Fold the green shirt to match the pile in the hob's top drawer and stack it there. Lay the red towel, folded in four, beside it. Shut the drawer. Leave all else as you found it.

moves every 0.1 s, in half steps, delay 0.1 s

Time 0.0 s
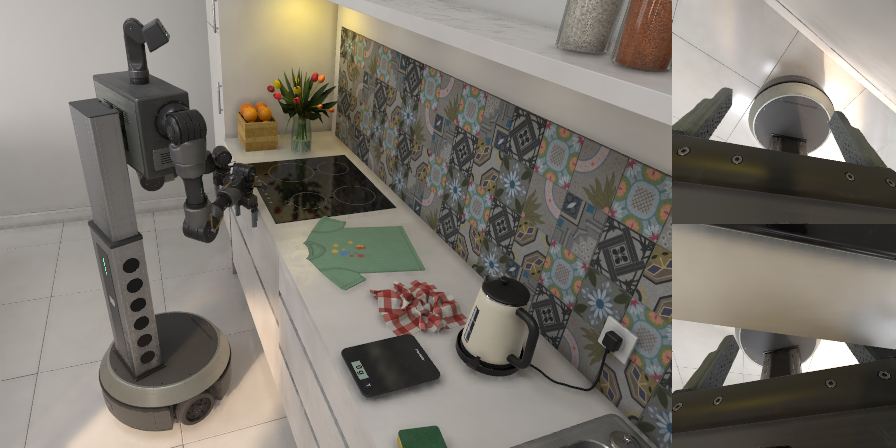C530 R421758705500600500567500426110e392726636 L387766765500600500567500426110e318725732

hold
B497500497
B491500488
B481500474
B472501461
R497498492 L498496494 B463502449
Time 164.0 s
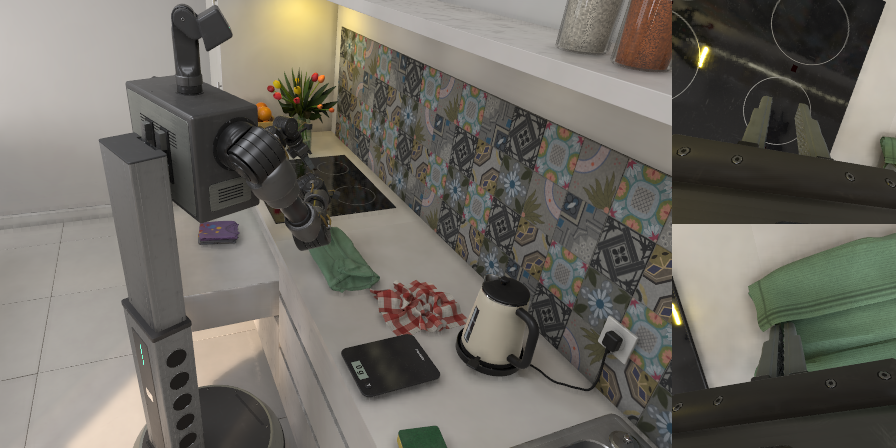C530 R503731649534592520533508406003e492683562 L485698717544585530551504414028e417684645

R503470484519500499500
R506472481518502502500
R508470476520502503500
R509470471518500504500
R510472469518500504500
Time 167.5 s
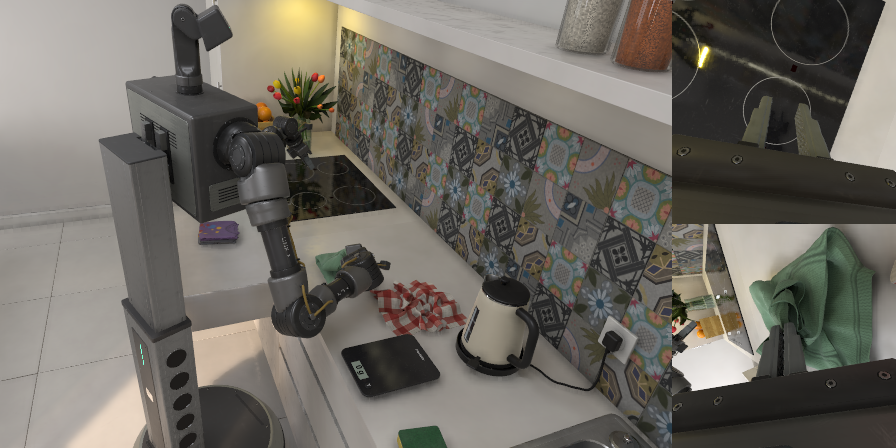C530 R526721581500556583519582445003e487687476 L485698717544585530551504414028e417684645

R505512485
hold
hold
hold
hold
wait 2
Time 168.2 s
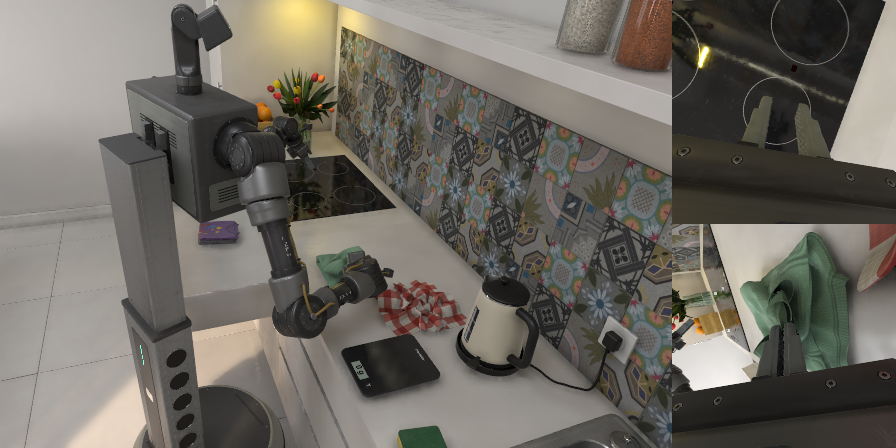C530 R527724578497555583519582446003e488686475 L485698717543585530551504414028e417684645

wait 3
Le500496511
hold
Le501492519
Le502490518
Le503488520
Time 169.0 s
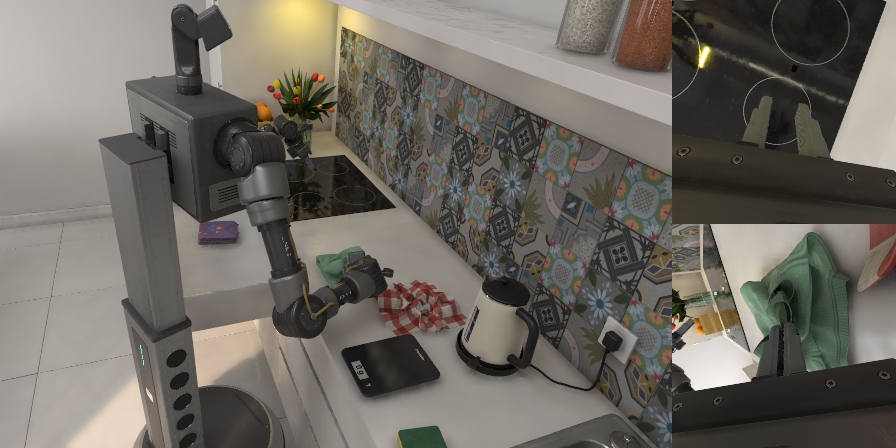C530 R527724578497555583519582446003e488686475 L485698717543585531551505414028e417683647

Le505488519
L501500497e504488522
L505500490502506499500e503496509
L509498479506514500500
L517496464511522500500
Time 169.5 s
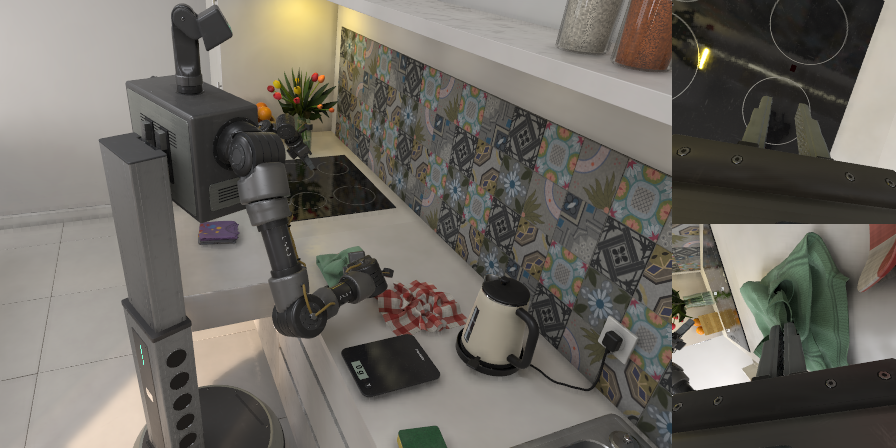C530 R527724578497555583519582446003e488686475 L486698716544584530549506413028e417680652

L521496454513528500500
L524498449515530499500
L524498449515532499500
L524498451517532500500
L524500451515532499500
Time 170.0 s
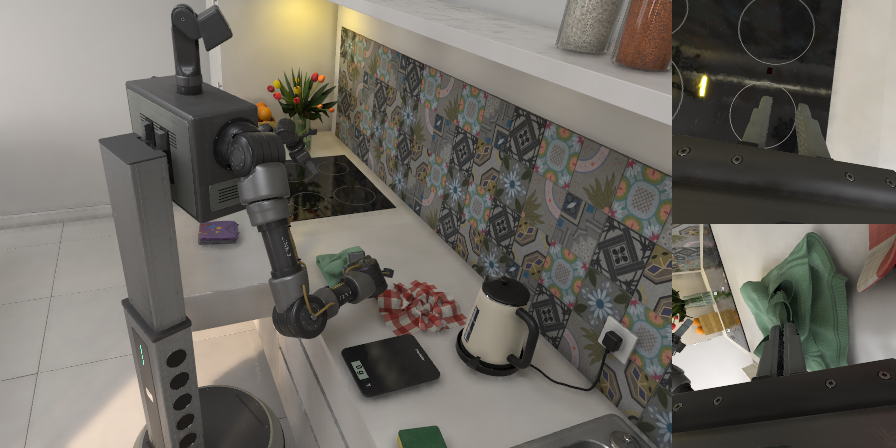C530 R527724578497555583519582446003e488686475 L491697705551581529527516405028e418683646

L524500449515530499500
L524498449515530499500
L524498449517532500500
L524498449515532501500
L524498449515532499500
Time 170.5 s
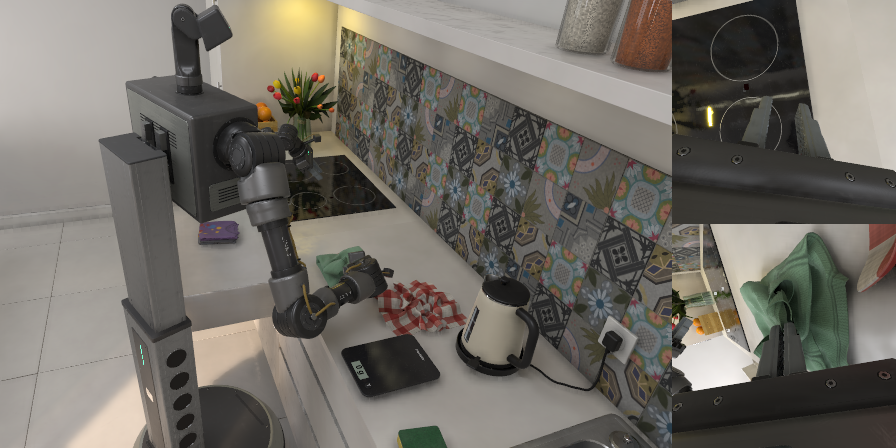C530 R527724578497555583519582446003e488686475 L497697692559577525502529404028e418685641

L524498449515530499500
L524498449515532499500
L523498447515532499500
L523498447515532499500
L523500447515530499500
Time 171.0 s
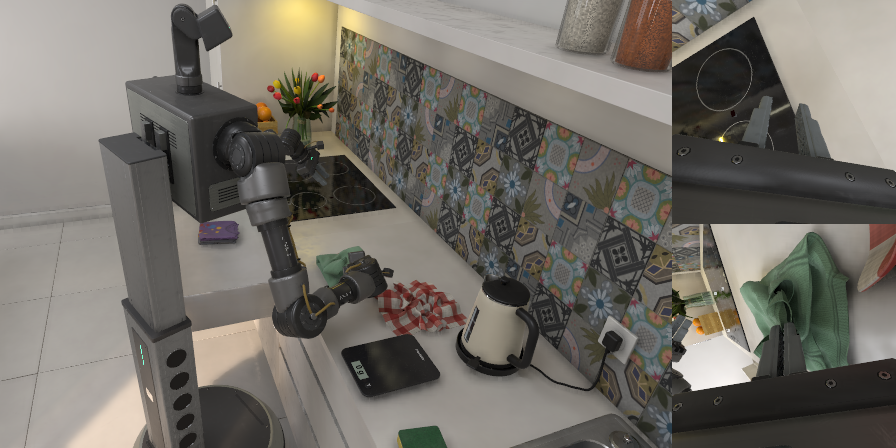C530 R527724578497555583519582446003e488686475 L502696680565574518478541412028e417686638

L524498449515532499500
L522498449516532498500
L522498449517532500500
L521498447515530501500
L523498447515530499500
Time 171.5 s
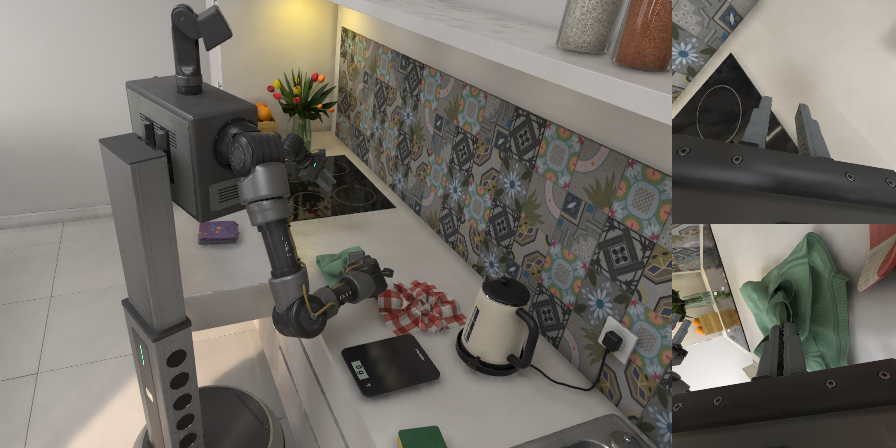C530 R527724578497555583519582446003e488686475 L508696667569572511457552427028e416687638

L523498447515532499500
L521498452515530499500
L518496457513526500500
L513500465510520498500
L510500475506516500500
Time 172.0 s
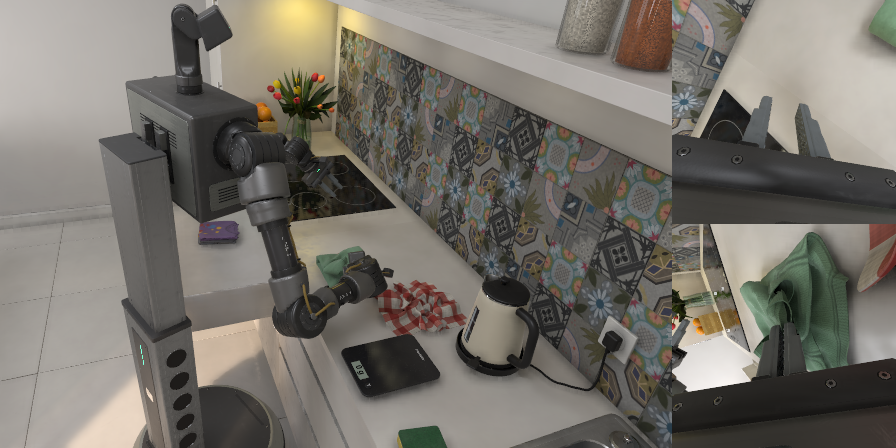C530 R527724578497555583519582446003e488686475 L513695655571571502442560446028e417686639

L503500486
hold
L499500498500500500500
L500500500
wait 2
R502502493
